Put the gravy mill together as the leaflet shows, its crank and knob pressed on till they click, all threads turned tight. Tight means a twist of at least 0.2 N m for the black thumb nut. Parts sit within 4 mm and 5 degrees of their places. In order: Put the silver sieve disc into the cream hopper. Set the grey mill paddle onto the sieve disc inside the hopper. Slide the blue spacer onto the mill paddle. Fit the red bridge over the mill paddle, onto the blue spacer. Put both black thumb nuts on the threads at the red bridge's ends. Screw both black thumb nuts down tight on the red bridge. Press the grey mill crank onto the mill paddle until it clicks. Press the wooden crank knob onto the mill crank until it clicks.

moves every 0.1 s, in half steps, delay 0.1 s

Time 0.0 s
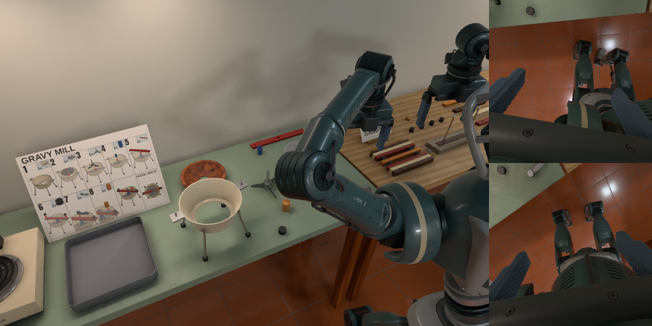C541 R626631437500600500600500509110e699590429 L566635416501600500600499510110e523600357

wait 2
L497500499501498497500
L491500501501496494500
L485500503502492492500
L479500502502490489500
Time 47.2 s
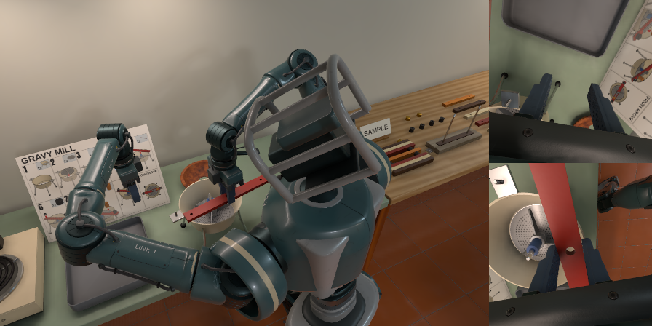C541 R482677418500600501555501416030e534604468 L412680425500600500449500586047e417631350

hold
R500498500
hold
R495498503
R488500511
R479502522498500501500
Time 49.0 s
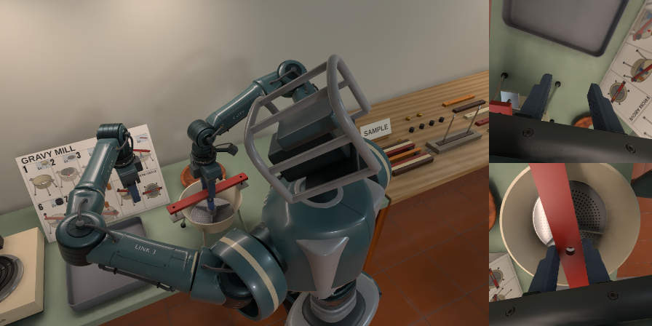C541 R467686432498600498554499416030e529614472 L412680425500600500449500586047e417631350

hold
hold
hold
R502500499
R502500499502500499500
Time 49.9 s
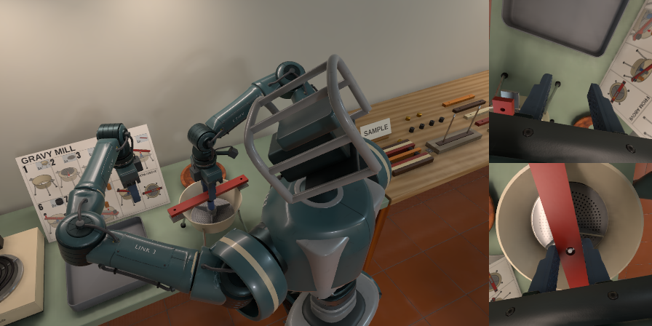C541 R467688432499600499554500416030e528614472 L412680425500600500449500586047e417631350

R502512499
R502512499
R500514500
R500512500
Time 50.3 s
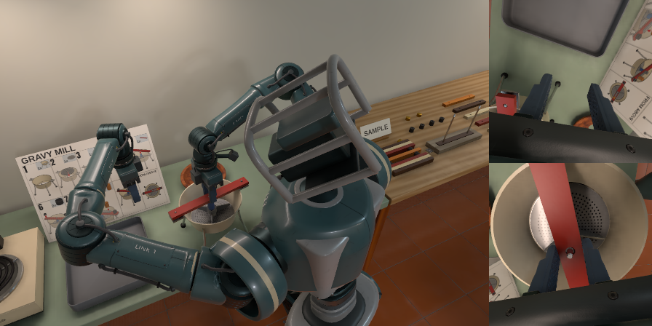C541 R467691432499600499554499416030e527615472 L412680425500600500449500586047e417631350

R500506500
R500502500
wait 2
R500504500500500500517
hold
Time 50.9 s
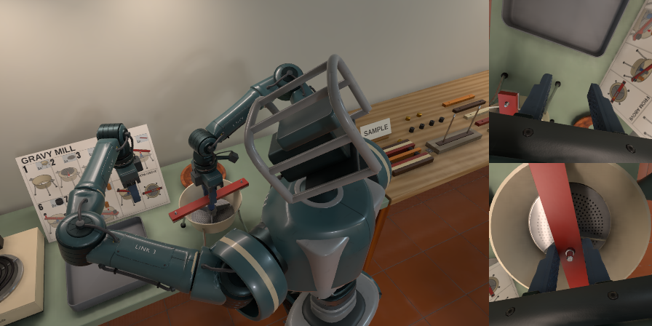C541 R467692432499600499554500416032e527616472 L412680425500600500449500586047e417631350

hold
hold
hold
hold
R500494500
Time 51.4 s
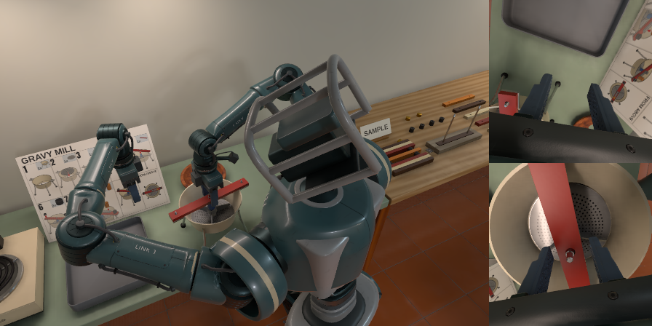C541 R467693432499600499554500416047e527616472 L412680425500600500449500586047e417631350

R500482500
R500466500500498500500
R501452502500496500500
R508450509500486500500
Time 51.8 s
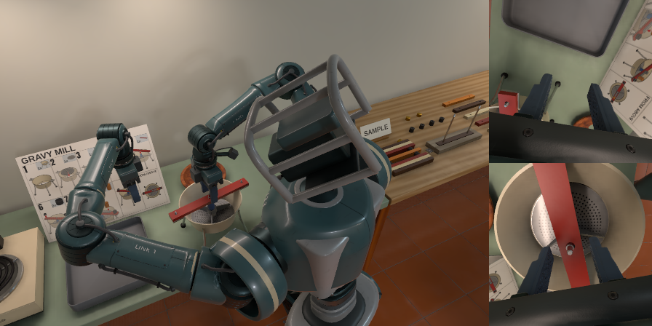C541 R467686432499600499556500417047e528613472 L412680425500600500449500586047e417631350

R520456523500470500500
R532470536500452500500
R540484545500434500500e548508538
R542494547502422499500
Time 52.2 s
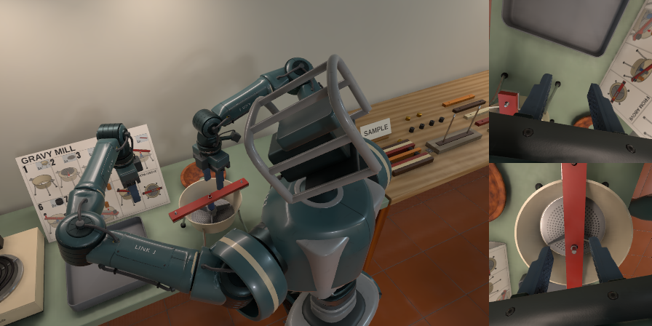C541 R472679437499600499575500434047e534613476 L412680425500600500449500586047e417631350

R538500545502416499500
R534504540502412499500
R533506538502412499500
R534506540502412499500e540524526
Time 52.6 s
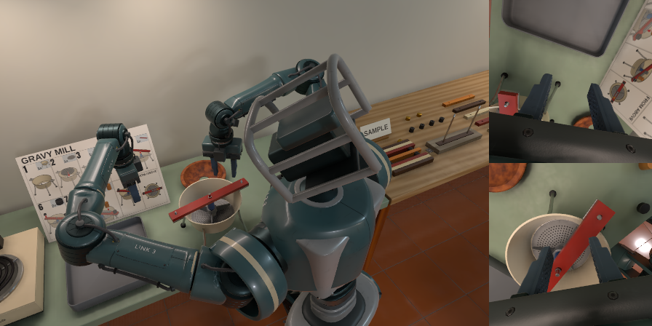C541 R481680447500600499600500498047e545620485 L412680425500600500449500586047e417631350

R535504541502412499500e544522526
R538502545500418500500e549524525
R540500545500428500500e552522523
R538498542501444502500
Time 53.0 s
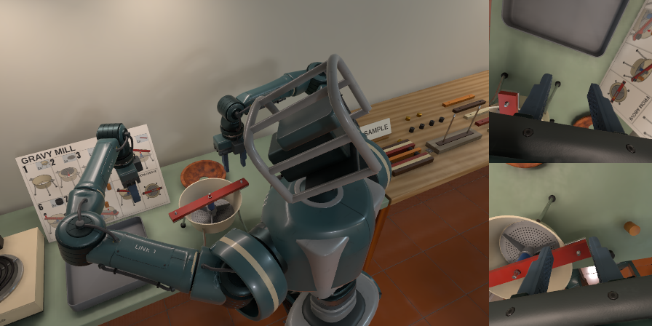C541 R489680457500600499584500554047e555624491 L412680425500600500449500586047e417631350

R532496536503462501500
R522496526502476499500
R514498517501486497500
R508498509500494500500
